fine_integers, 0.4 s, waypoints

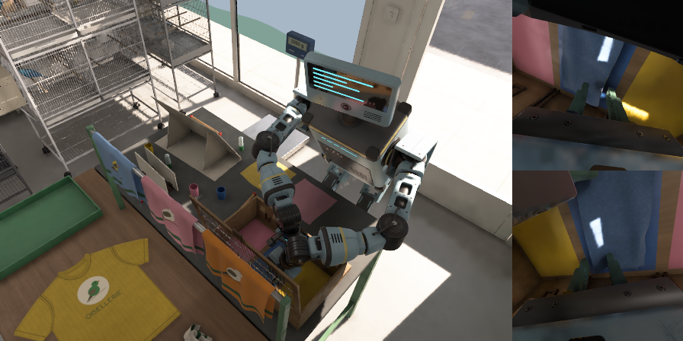R 567 109 31, 1 20 -98, -1 -98 -20, 33. L 682 110 33, 19 -31 -93, 0 95 -31, 33. Base. Camera 1199 510 1242, -51 -48 -72, -69 73 0
56702,10925,3081,-29417,175,-80,3251,68219,11029,3349,-409,29139,-4653,3305,0,0,0

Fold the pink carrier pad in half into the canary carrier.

56378,7715,16481,-29407,196,-92,3251,67768,7827,16708,-401,29141,-4647,3305,1,-77,-1
